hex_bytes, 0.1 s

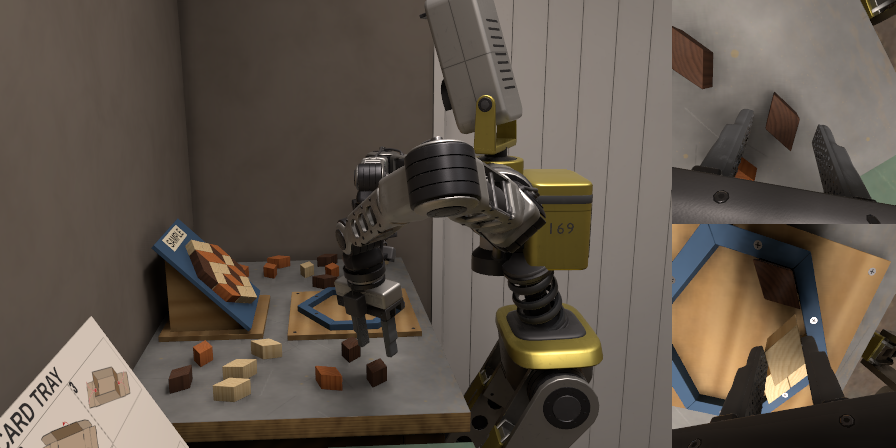R 68 448 1462, 0 100 1, 85 0 52, 32. L 60 470 1106, 14 98 15, 71 1 -70, 54. Base. Camera 538, -1 23 97, 100 2 0

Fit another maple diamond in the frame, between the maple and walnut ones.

800800800800800800BD87F57FC7FA7F97F881A835800800800
